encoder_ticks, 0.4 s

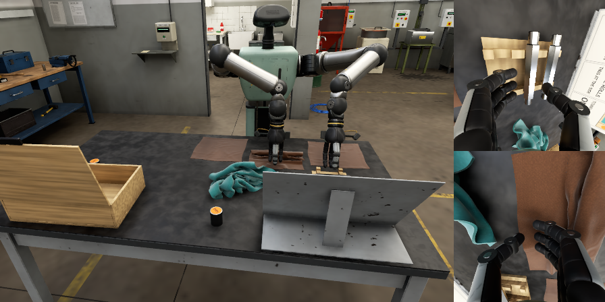R joints 111 2 -120 91 -60 12 6, 552 19 34, 15 -1 -99, -98 13 -15, 16, tips 0 -18 145, 23 15 146, 0 16 146, -23 16 146. L joints 113 41 -121 99 -54 -6 -39, 665 234 78, 44 -5 -90, 89 -9 45, 42, tips 0 31 145, 23 -29 147, 0 -29 147, -23 -29 146. Torso joints 691. Base. Camera 1679 -106 666, -88 -7 -46, -6 100 -3
3315,2073,682,3086,1360,2182,2118,16,0,-18,145,23,15,146,0,16,146,-23,16,146,3332,2514,666,3173,1430,1979,1604,42,0,31,145,23,-29,147,0,-29,147,-23,-29,146,691,0,0,2048

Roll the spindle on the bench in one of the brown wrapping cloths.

3364,2059,705,3243,1323,2018,2268,16,0,-18,145,23,16,146,0,16,146,-23,16,147,3332,2515,666,3172,1430,1979,1604,42,0,31,145,23,-29,147,0,-29,147,-23,-29,146,691,0,0,2048
